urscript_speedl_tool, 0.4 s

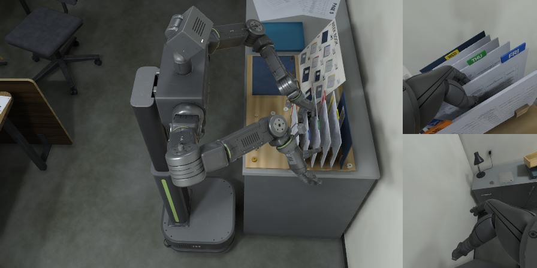R 274 1073 599, 84 53 14, -10 41 -91, 81, tips 13 -10 103, 18 89 104, 3 90 105, -11 90 102, -24 88 86. L 347 1427 1030, -3 97 -24, -100 -1 8, 14, tips 13 -26 105, 18 -52 105, 3 -52 105, -10 -53 102, -23 -54 92. Base. Camera 1624, -7 82 57, 100 8 0

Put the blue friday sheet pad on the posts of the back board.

speedl(in_tool([0.000, 0.000, 0.000, 0.00, 0.00, 0.00]), a=5) # right
rq_move(0) # right
set_thumb([0.000, 0.000, 0.000]) # right
set_index([0.000, 0.000, 0.000]) # right
set_middle([0.000, 0.000, 0.000]) # right
set_ring([0.000, 0.000, 0.000]) # right
set_little([0.000, 0.000, 0.000]) # right
speedl(in_tool([-0.001, -0.001, 0.002, 0.00, 0.00, 0.00]), a=5) # left
rq_move(246) # left
set_thumb([0.000, -0.015, 0.000]) # left
set_index([0.000, 0.008, 0.003]) # left
set_middle([0.000, 0.015, 0.000]) # left
set_ring([0.000, 0.014, 0.000]) # left
set_little([0.000, 0.012, 0.000]) # left
set_base([0.000, 0.000, 0.000])
